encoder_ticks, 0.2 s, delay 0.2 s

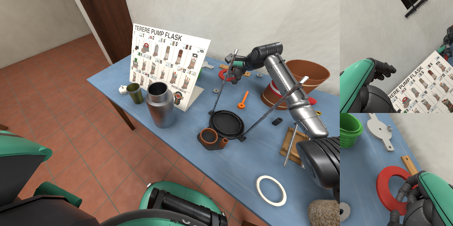R joints 69 11 -36 60 29 -68 11, 728 -96 45, 0 0 -100, 97 25 0, 6, tips 17 31 107, 18 61 108, 7 44 64, -10 41 57, -21 40 52. L joints 77 74 0 99 105 -97 -6, 431 371 471, 30 -21 -93, -76 54 -36, 96, tips 15 12 123, 21 -106 124, 4 -106 125, -13 -107 122, -28 -104 102. Torso joints 160. Base. Head 19 41. Camera 179 27 449, 53 24 -81, 31 -95 -8
2834,2168,1640,2730,2381,1276,2173,6,17,31,107,18,61,108,7,44,64,-10,41,57,-21,40,52,2926,2886,2052,3177,3240,939,1977,96,15,12,123,21,-106,124,4,-106,125,-13,-107,122,-28,-104,102,160,0,0,2048,2263,2518

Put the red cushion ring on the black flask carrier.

2843,2184,1651,2759,2439,1241,2093,0,18,34,105,19,56,105,7,45,62,-10,42,56,-21,41,51,2925,2886,2053,3178,3240,939,1978,96,15,12,123,21,-106,124,4,-106,125,-13,-107,122,-28,-104,102,160,0,0,2048,2263,2518
